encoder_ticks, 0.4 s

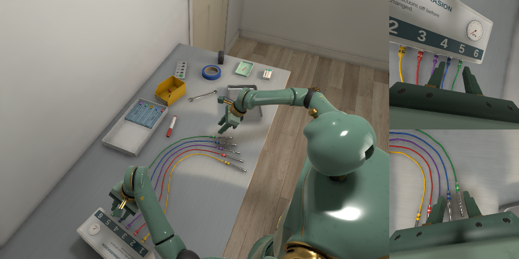R joints 50 62 -42 116 88 -88 44, 525 -295 89, 42 20 -88, 41 -91 -1, 40. L joints 70 17 -39 74 68 -133 -21, 667 253 118, 33 31 -89, 95 -11 31, 40. Torso joints 265. Base. Camera 235 481 1054, 31 -56 -77, -88 -47 -1
2620,2755,1573,3367,3054,1052,2553,40,2840,2246,1603,2886,2827,534,1810,40,265,0,0,2048

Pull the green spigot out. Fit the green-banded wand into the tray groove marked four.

2628,2763,1566,3373,3057,1057,2556,40,2839,2245,1612,2895,2831,518,1817,40,259,0,0,2048
